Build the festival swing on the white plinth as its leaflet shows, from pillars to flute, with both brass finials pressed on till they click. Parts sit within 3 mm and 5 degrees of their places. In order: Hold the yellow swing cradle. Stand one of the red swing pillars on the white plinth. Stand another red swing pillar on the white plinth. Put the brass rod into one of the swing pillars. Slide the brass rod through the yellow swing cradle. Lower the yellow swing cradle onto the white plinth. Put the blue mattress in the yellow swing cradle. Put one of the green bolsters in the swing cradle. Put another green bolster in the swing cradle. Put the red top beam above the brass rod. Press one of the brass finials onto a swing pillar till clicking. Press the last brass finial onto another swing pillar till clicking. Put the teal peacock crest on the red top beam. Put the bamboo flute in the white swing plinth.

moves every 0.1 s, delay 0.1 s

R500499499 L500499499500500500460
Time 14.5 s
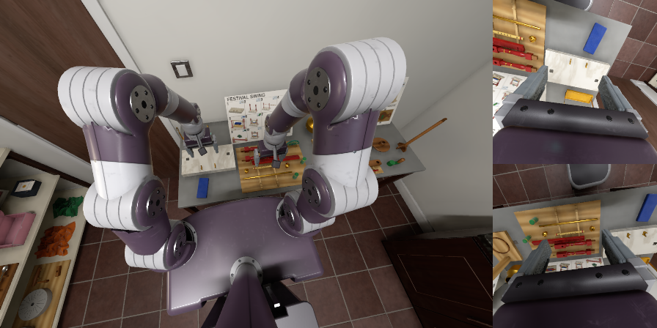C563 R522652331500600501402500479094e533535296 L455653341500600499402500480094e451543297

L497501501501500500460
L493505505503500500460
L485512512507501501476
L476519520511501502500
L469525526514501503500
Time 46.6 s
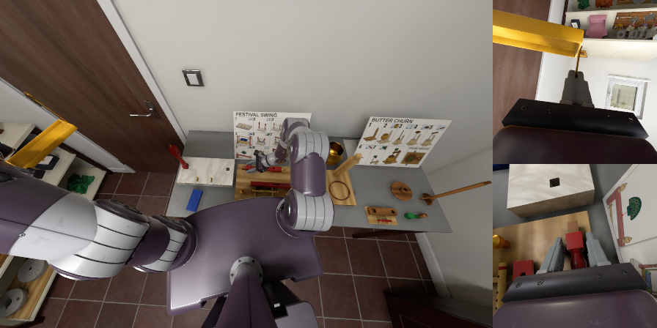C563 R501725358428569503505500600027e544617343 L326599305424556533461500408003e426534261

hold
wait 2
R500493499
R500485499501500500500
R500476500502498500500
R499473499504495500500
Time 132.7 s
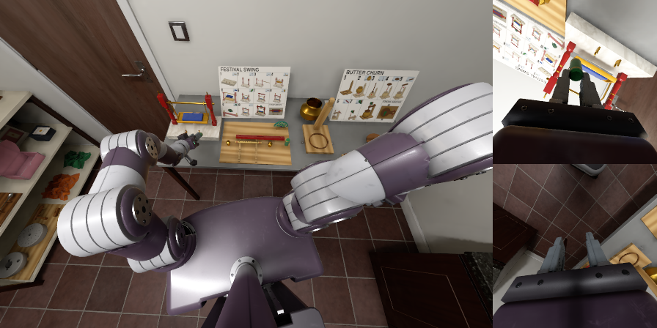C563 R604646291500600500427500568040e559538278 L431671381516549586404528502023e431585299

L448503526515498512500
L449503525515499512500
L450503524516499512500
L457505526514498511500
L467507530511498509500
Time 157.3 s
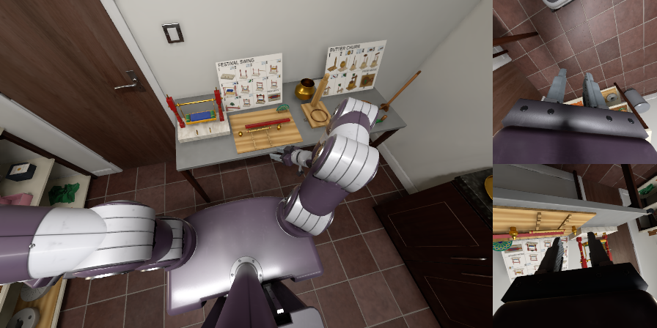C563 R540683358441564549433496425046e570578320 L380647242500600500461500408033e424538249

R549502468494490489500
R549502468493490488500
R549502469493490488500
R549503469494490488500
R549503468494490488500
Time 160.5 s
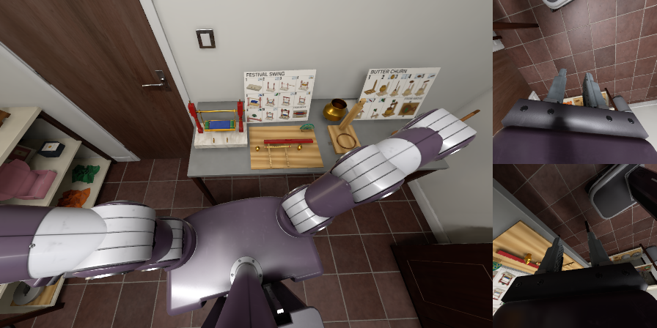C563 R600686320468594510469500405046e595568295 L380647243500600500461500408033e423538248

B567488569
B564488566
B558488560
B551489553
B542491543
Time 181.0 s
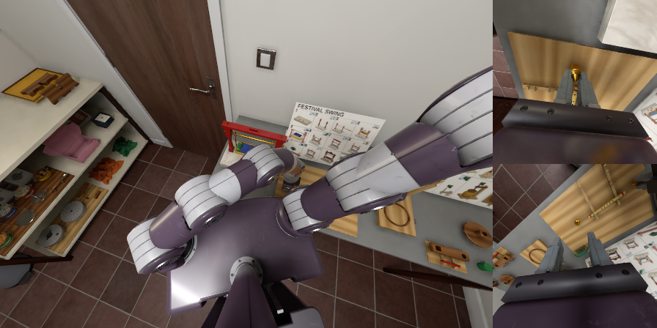C563 R604645292500600500427500568046e564532279 L550699319507600498533500594015e508589294

L499485500
L499492500
hold
hold
hold
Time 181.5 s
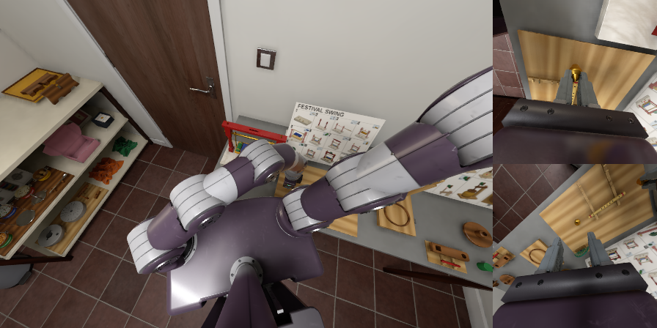C563 R604645292500600500427500568046e564532280 L550694319507600498533500594015e507586294

L499499499
R498495500e501497501 L499495499e501497499
R499489500e501490501 L499489499e501491499
R499482499e502483501 L499482500e501484500
R499476499e500479500 L499476500e501478500
R499472499e497477499 L499472500e500475499
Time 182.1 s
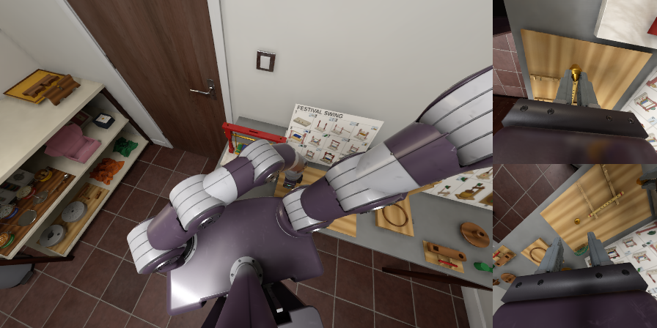C563 R604645292500600500427500568046e564531279 L550694319507600498533500594015e507584294

R499474500e498478500 L499473499e500477499
R499477500e501479501 L499476499e501479499
R499479500e502479501 L500478500e501480500
R499479499e502479501 L500479500e501481500
R499479499e502479501 L499479500e501481500
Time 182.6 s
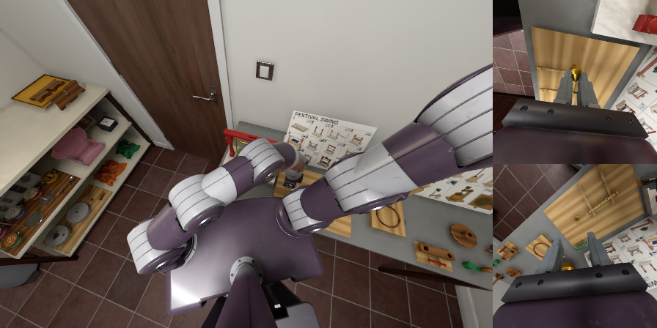C563 R604643292500600500427500568046e563532279 L550692319507600498533500594015e507584294

R498479500e502479501 L499479500e501480500
R498477500e501479501 L499478499e501479500
R499477500e501479501 L499477499e501479499
R499480499e503480501 L499479500e501481500
R499485499e507482502 L499484500e502485501
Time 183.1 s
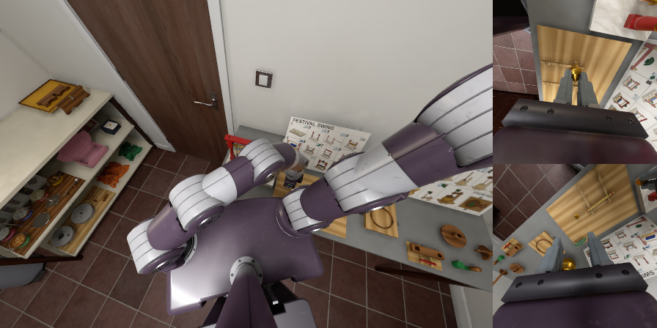C563 R604644292500600500427500568046e563531279 L550692319507600498533500594015e507583294

R499491499e507488502 L499491500
hold
hold
hold
hold
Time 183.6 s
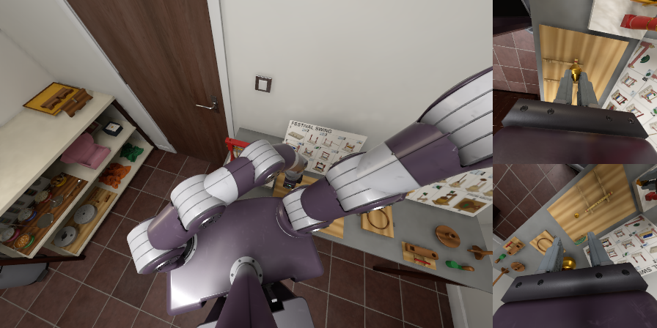C563 R604646292500600500427500568046e564532279 L550694319507600498533500594015e507586294

L494496502500499500500
L489492507500498500500
L481485514500496500500
L474480520500493501500
R498499500 L467475525500491501500
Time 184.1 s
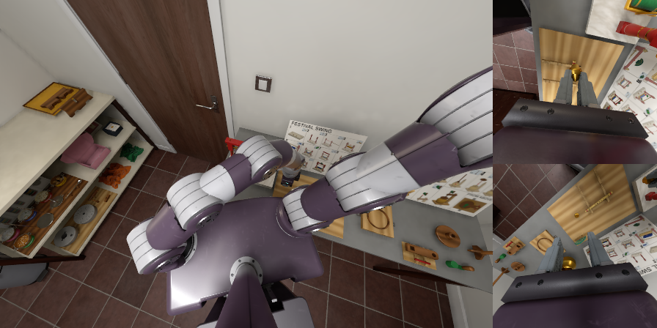C563 R604645292500600500427499568046e564532280 L546691322507600498530500595015e504582296

L463473527500490501500
L462472528500490500500
L462472529501490500500
L462473529501490501500
L461474530500490501500
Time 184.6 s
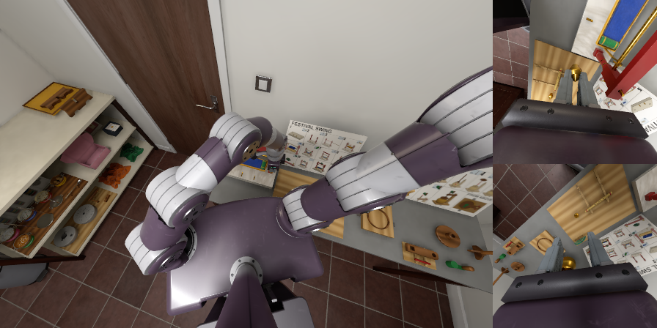C563 R604645292500600500427500568046e565532279 L527677337508600500512499599015e489568302

L460475530500490501500
L460477530500490501500
L459478530500489501500
L459480531500489500500
L459481531500489500500
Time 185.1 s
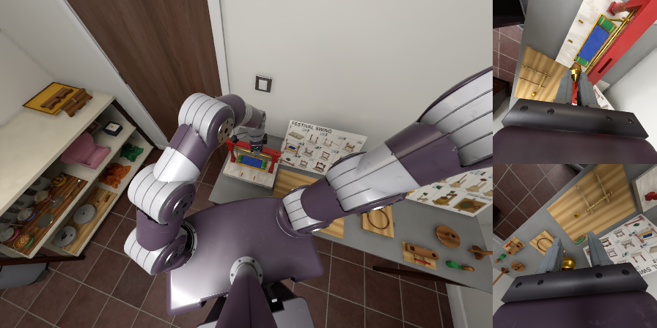C563 R604645292500600500427499568046e565532279 L507665353507600501493500600015e476562308

L458483531500489501500
L458484532501489501500
L458485531501489501500
L461488528501490500500
L466493524500491500500
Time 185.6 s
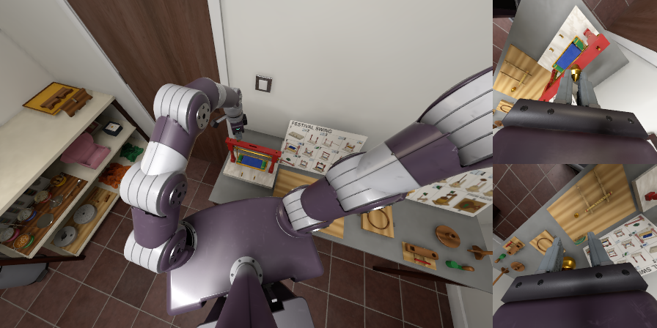C563 R604645292500600500427500568046e565532279 L488658368506600502476500597015e466562312

L475505518500493501500
L483516513501496501500
L491519506501498500500
L496515500
L499508498
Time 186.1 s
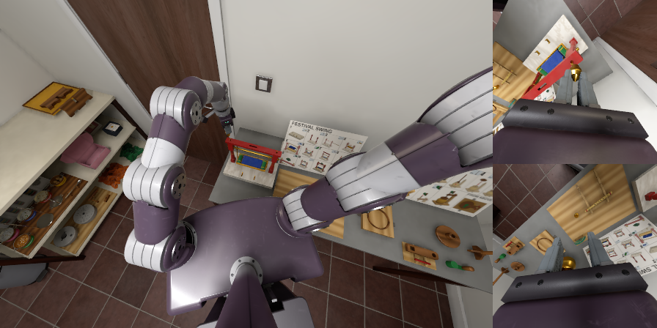C563 R605645292500600500427500568046e565533279 L477661377506600503466500594015e461568318

hold
hold
hold
hold
hold
hold
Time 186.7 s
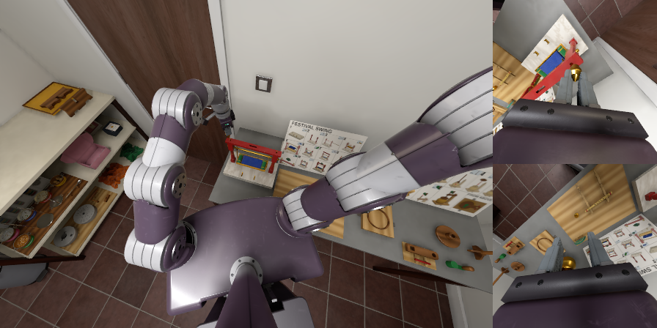C563 R604645292500600500427500568046e565533279 L477664377506600503466499594015e461569318

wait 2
L502500496
L505501495500499499500
L505504495
L502505496
L500504497
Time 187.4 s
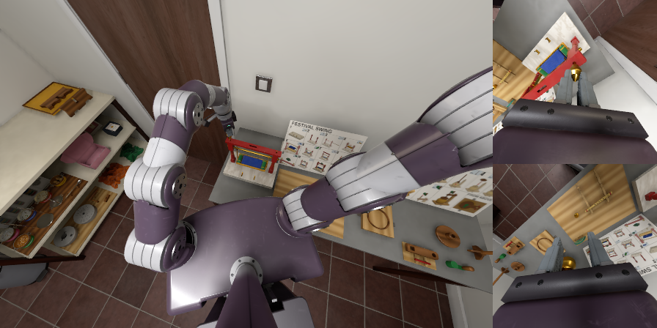C563 R604645292500600500427500568046e565533279 L479665376507600503465500594015e462569318

hold
hold
hold
L499501499500500499500
L499504500500501498500
L499506499
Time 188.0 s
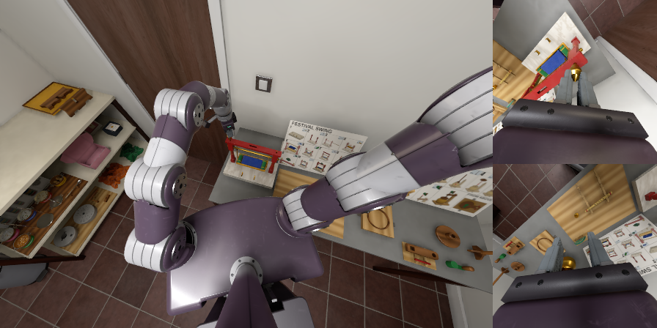C563 R604645292500600500427500568046e565532279 L479666376507600503465500594015e462570319

R499499499 L499505499
L499503499
hold
hold
hold
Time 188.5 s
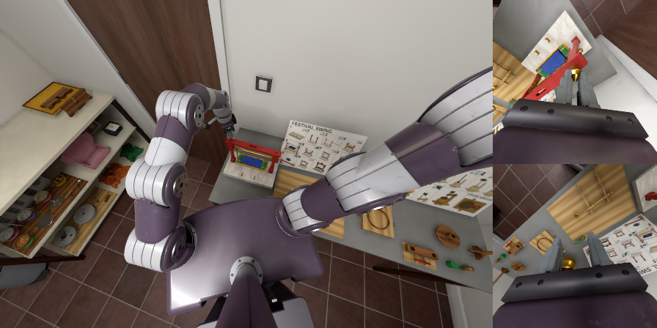C563 R604645292500600500427500568046e565533279 L479669376509600503466500594015e461572319

L499501498
L499503498
L499504498
L499504499
L499505499
L499507499
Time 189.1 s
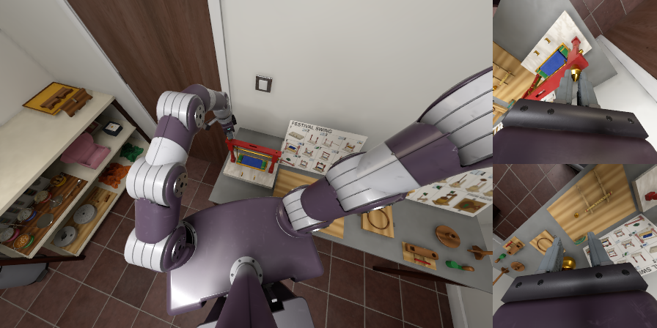C563 R604645292500600500427500568046e565533280 L479670376509600503466500594015e461573320

L499509499
L499511499
hold
L498510498
L498507498
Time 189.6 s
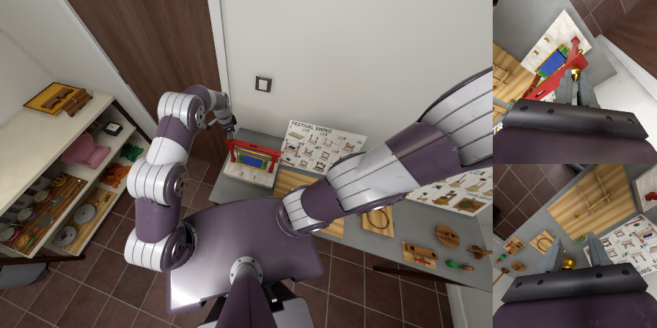C563 R604646292500600500427499568046e565533280 L479670377509600503466500594015e461573321

L498503498
L499500498
L499497499
L499496499
L499495499
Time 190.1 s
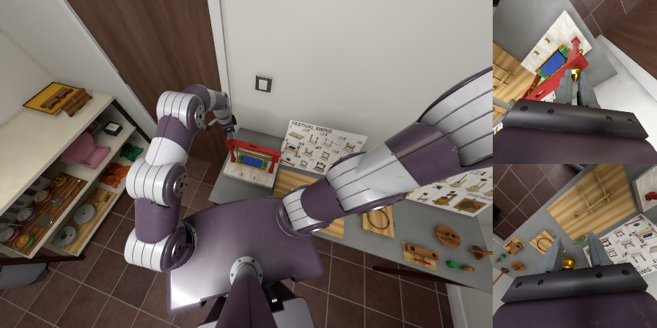C563 R604645292500600500427500568046e565532279 L479670376508600503466500594015e461572320

hold
hold
hold
hold
L499500499
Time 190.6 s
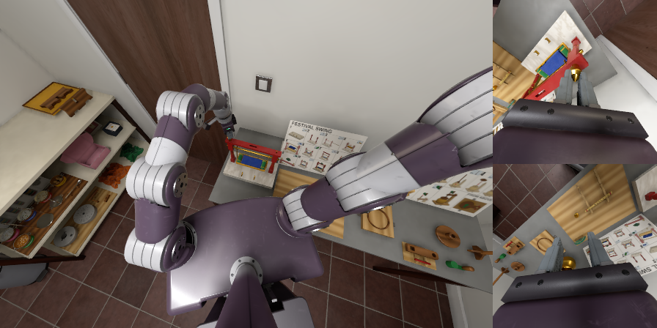C563 R604645292500600500427500568046e565532279 L479669376509600503466500594015e461572320

L499501498
L499500498
hold
hold
R499505499500501500475 L499499499500500500515
R500513499500503499500 L499498499
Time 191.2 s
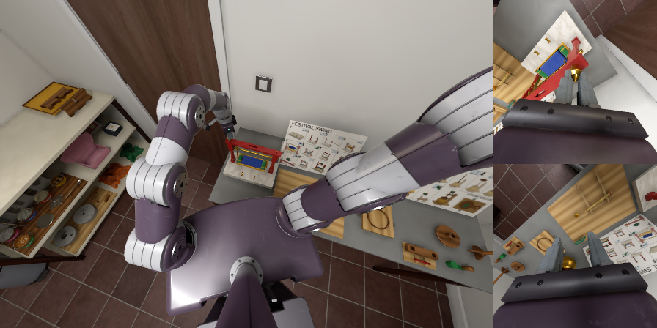C563 R604645292500600500427500568046e565532279 L479670376509600503466500594015e461572320

R501525500500505499500 L499493498
R502535501501506499500 L499487497500499500500
R503544502501508499500 L495482493500497500500
R503549502501510498500 L491480487500494500500
R503551502501510498500 L484484478499490500500
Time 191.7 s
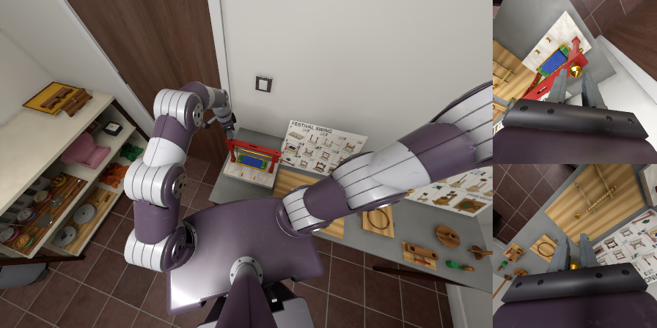C563 R606660293500600501433500574021e579540284 L478666375508600503464500593030e461569318

R502551502501510498500 L477490471499485500500
R503550503501510498500 L473495466499483500500
R503550503501510497500 L471495463498482500500
R503551503502510497500 L470495462498481500500
R503551502502509498500 L471494462498480500500
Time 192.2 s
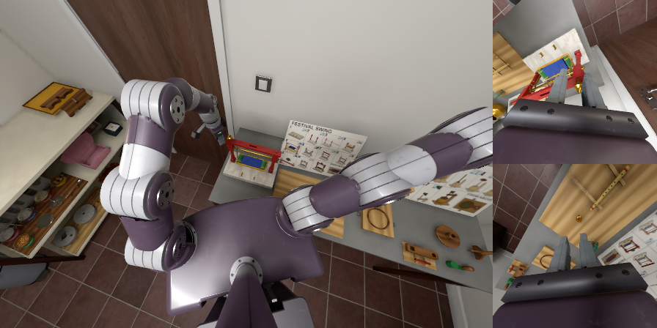C563 R608688295503600501448501585021e600561291 L467661361508600504441501581030e455556308

R503549502501509498500 L472495461498481500500
R503546502501509498500 L471495461498481501500
R502539502501508498500 L471495462498481501500
R502534502501506498500 L471495462498481500500
R501531501500504498500 L470495461498481500500
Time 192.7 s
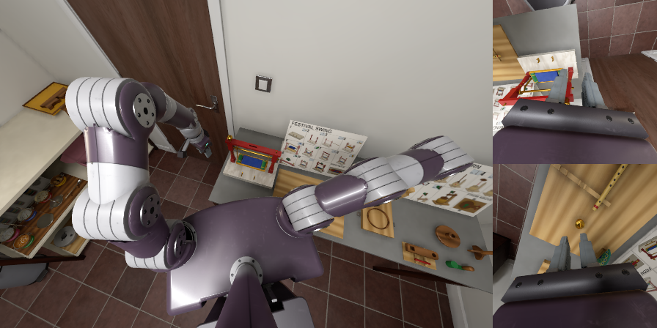C563 R610713297505600502462500592021e610586296 L453658342506600505417502556030e447547296

R500529500500503499500 L470495462498481500500
R500523500e431528476 L471495462498480501500e493493488
R500516499 L471495462498480501500
R494507498 L470496462499481500500
Re451509483 L469495461499481500500
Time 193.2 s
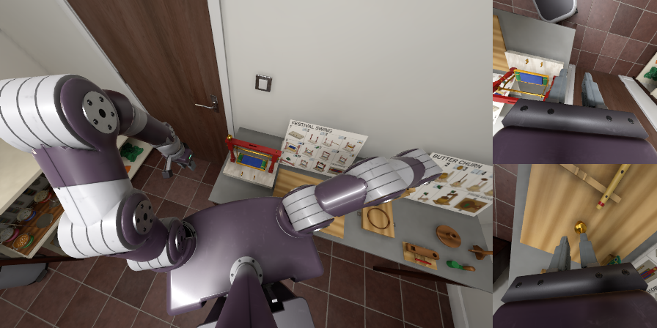C563 R613725298506600502466500594021e606599295 L439654323504600505403503525030e441538284

Re474506491 L470496460498481500500
Re492502497 L471495462498481501500
Re496502499 L472495463498481501500
Re495501499 L472495462498481501500
Re495501499 L471496462498481501500
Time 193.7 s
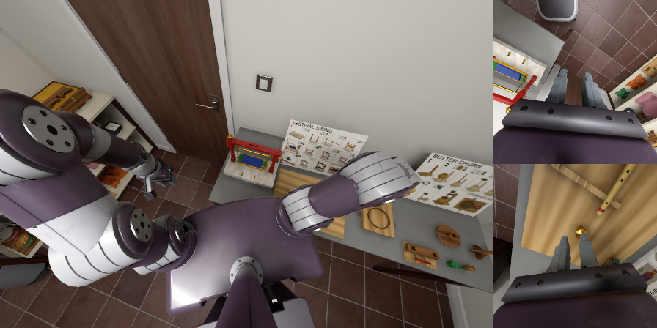C563 R611726298506600502466500594021e596601292 L425652304503600505400504491030e437534271

Re495501499 L469496461498480501500
Re495501499 L469496461497481501500
Re495501499 L470495461497481501500
Re495501498 L471495462498481501500
Re495501498 L471496461498481501500
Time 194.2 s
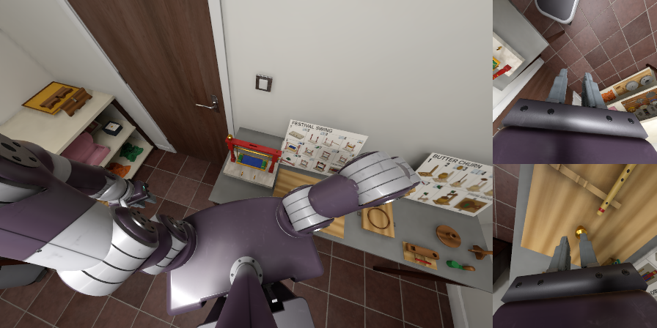C563 R611726298506600502466500594021e596601292 L409649283502600504411503455030e436532260

Re495501498 L471496461497481501500
Re495501498 L470496461497481501500
Re495501498 L470496461497480500500
Re495501498 L470495461497480500500
Re495501498 L471495461497481500500
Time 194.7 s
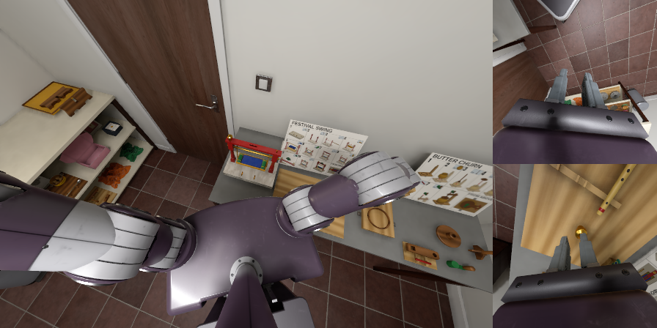C563 R611726298506600502466500594021e595601292 L396647266501600503429503430030e432532256

Re495501498 L472496462498481501500
Re495501498 L474496464498482501500
Re495501498 L477496468498484500500
Re495501498 L482497476498488500500
Re495501498 L488499485498493501500
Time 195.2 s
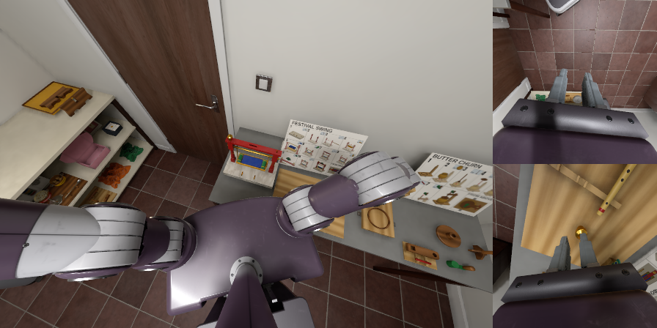C563 R611726298506600502466500594021e596601292 L383645248500600501455502411030e425533251

Re495501498 L494500493
Re495501498 L498499498499499500500
Re495501498
Re495501498
Re495501498
